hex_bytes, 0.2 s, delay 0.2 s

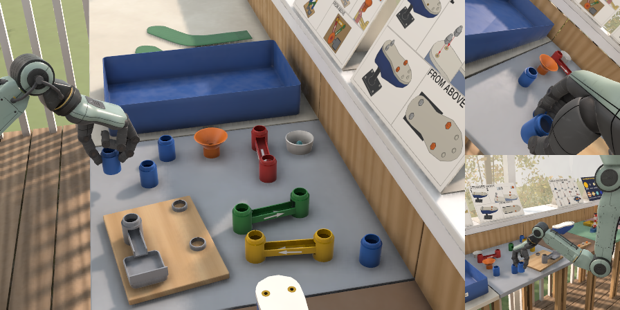R -291 771 1186, 0 100 0, 93 0 37, 30, tips 20 31 148, 31 80 149, 7 80 150, -14 50 69. Base. Camera 857, -2 55 84, 100 3 0

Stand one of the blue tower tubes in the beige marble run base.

6089718087F97ED84BDEA800800800800800800800800800800800800800800800
